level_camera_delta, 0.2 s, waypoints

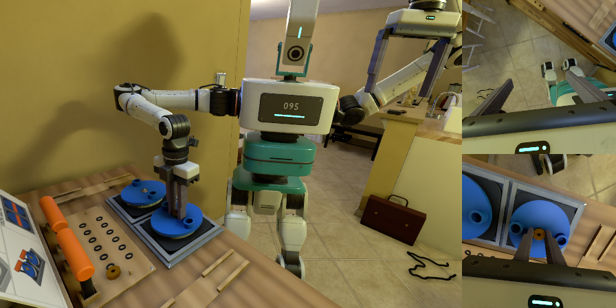R -132 405 529, 0 100 0, 83 0 -55, 27. L 419 23 561, 0 100 0, -100 0 3, 128. Base. Camera 1272, 3 37 93, 100 -7 0

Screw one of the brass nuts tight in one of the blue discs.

R500500500500557500490 L500500500 B500500500
